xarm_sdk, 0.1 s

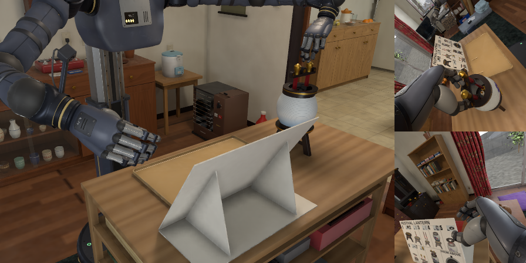R 655 -381 326, 18 86 -48, 98 -20 1, 34, tips 15 23 125, 21 71 125, 4 71 125, -12 72 122, -28 74 109. L 570 403 344, 0 0 -100, -5 100 0, 34, tips 15 -22 124, 24 -71 125, 7 -72 125, -10 -39 63, -21 -39 58. Base. Camera 1157 -756 618, -64 65 -41, 71 70 1
right.set_servo_cartesian([654.9, -381.2, 325.7, 178.9, -61.1, 79.4])
right.set_gripper_position(298)
right.move_thumb(14.6, 22.7, 124.5)
right.move_index(21.0, 71.3, 125.1)
right.move_middle(4.0, 71.4, 124.8)
right.move_ring(-12.4, 71.9, 121.7)
right.move_little(-27.5, 74.2, 108.8)
left.set_servo_cartesian([569.7, 402.8, 343.8, 179.8, 0.0, -176.9])
left.set_gripper_position(304)
left.move_thumb(15.3, -21.8, 124.0)
left.move_index(23.8, -70.7, 125.3)
left.move_middle(6.8, -71.7, 125.5)
left.move_ring(-9.5, -39.4, 63.4)
left.move_little(-21.2, -39.0, 58.1)
base.move(0.0, 0.0, 0.0)

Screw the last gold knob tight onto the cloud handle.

right.set_servo_cartesian([654.8, -381.4, 325.6, 178.9, -61.1, 79.4])
right.set_gripper_position(302)
right.move_thumb(14.7, 22.3, 124.6)
right.move_index(20.9, 71.4, 125.1)
right.move_middle(4.0, 70.8, 124.9)
right.move_ring(-12.4, 71.7, 121.7)
right.move_little(-27.5, 74.1, 108.8)
left.set_servo_cartesian([569.1, 402.3, 336.7, 179.8, 0.0, -168.4])
left.set_gripper_position(257)
left.move_thumb(15.3, -26.8, 123.0)
left.move_index(23.8, -67.7, 124.3)
left.move_middle(5.8, -68.7, 124.5)
left.move_ring(-9.5, -40.6, 65.9)
left.move_little(-20.7, -38.8, 59.3)
base.move(0.0, -0.2, 0.0)
